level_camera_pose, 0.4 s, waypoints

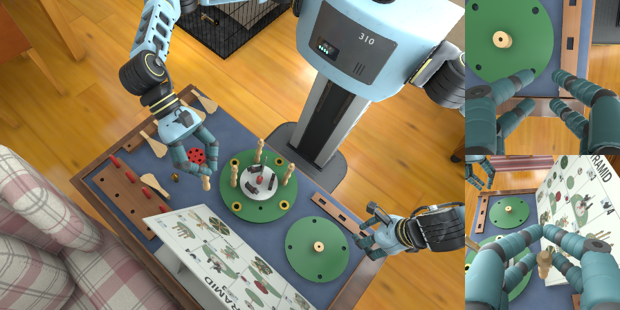R -39 589 256, 53 58 -62, -75 -1 -66, 0, tips 19 -6 131, 19 7 130, -19 17 131, -19 -13 132. L 350 771 151, -21 97 12, 68 5 74, 17, tips 19 17 131, 19 -17 131, -19 -16 131, -19 16 131. Base. Camera 884, 2 90 44, 100 -3 0
R490647314553558438425499434000t500500500i500500500m500500500r500500500 L588693288479597512568505574017t500500500i500500500m500500500r500500500 B500500500

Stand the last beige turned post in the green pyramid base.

R523667311570558459450499414000t500502500i500496499m500494498r500507498
